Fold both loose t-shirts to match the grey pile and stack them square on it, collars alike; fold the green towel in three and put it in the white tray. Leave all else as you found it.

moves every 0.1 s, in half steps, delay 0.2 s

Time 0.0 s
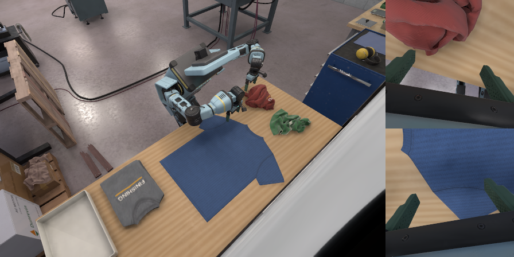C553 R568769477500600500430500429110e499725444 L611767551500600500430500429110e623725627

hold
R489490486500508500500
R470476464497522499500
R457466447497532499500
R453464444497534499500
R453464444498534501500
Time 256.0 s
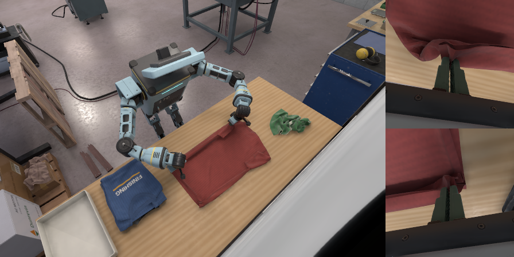C553 R465792392476592530421500438003e405736398 L566786472479594527422500438005e578734535

R516524480513500513500e571498514 L522536472511500507500
R516522480513500513500 L523536473511500507500
R514520481515500512500 L520532476510500508500
R507514489 L512522485506500506500
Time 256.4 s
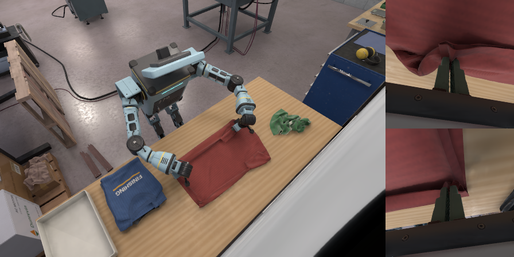C553 R469797388468586541421500438003e419735401 L571794466472589535422500438005e573735523

hold
hold
R500500500
hold
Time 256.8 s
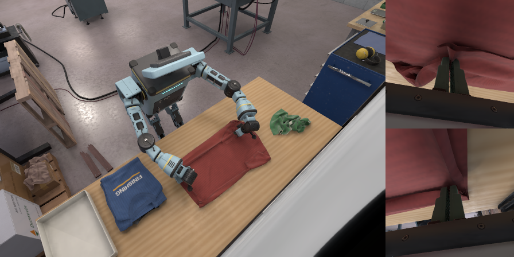C553 R471800385464581546421500438003e430737405 L573798462468586539422500438005e567737513

hold
hold
hold
R506500494501500502500 L506500494
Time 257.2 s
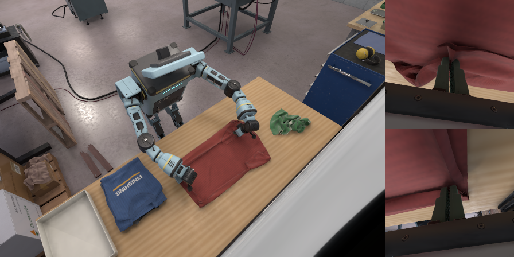C553 R471800385464581546421500438003e430737405 L573798462469587539422500438005e568737514

R509500487504500502500 L511500488503502501500
R512500485 L514500484
R512500485501498502500 L514500484503500501500
R510498489 L514498484
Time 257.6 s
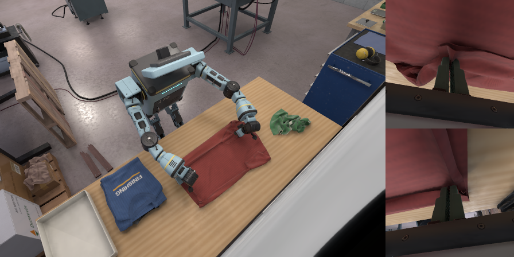C553 R472800384463580547421500438003e435737407 L575798461468586540421500438005e566737511

L512498485
L508500490
L502500496
hold
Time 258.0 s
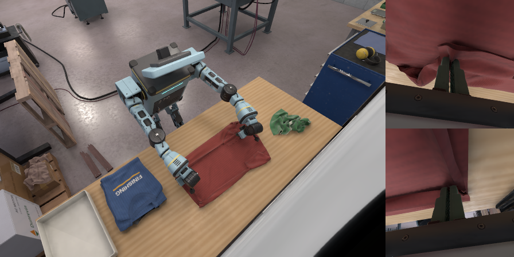C553 R473799382462580547422500438003e445737412 L577798458468585541422500438005e559736502

L501500502501500502500
hold
hold
R500500500500500500540 L502500499500500500540
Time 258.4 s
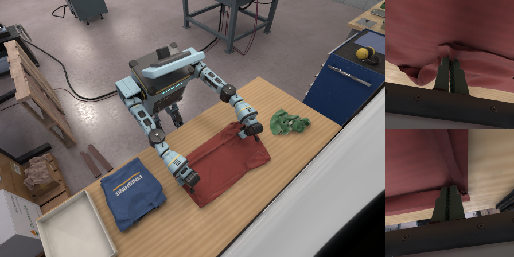C553 R473799382462580547422500438003e445737412 L578798458467585541422500438005e558736501

L504500495
L505500492
hold
hold
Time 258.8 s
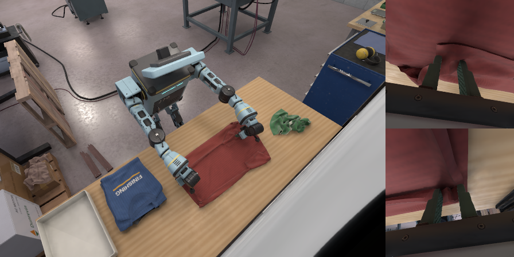C553 R473799382462580547422500438033e445737412 L578798457467585541422500438035e556735499

hold
hold
R502496496498500497500 L502496496498500497500
R502488496493502493500e446498463 L504492495494500494500
